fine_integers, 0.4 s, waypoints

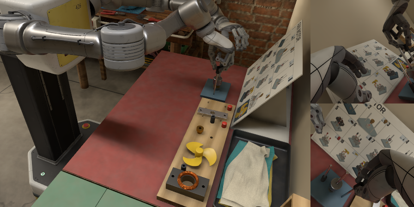R 661 123 143, 0 0 -100, 98 18 0, 6, tips 17 39 134, 26 61 135, 6 61 136, -11 46 61. L 690 325 119, 45 -58 -69, -54 43 -72, 39, tips 14 -23 134, 25 -79 136, 7 -79 135, -11 -80 132. Base. Camera 785 -778 677, -30 72 -63, 92 39 1
66104,12312,14292,-20147,-24073,57,587,1662,3890,13422,2582,6104,13499,605,6090,13556,-1087,4601,6109,68983,32545,11916,-10896,24916,-11387,3937,1406,-2315,13416,2513,-7886,13557,675,-7858,13530,-1125,-7957,13159,0,0,0

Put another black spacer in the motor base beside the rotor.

66114,12365,13671,-20144,-24076,60,0,1555,4549,13229,2470,5812,13433,605,5591,13357,-1087,4605,6144,68991,32554,11909,-10897,24916,-11389,3934,1442,-2338,13421,2510,-7889,13555,672,-7883,13527,-1123,-7960,13156,2,5,3
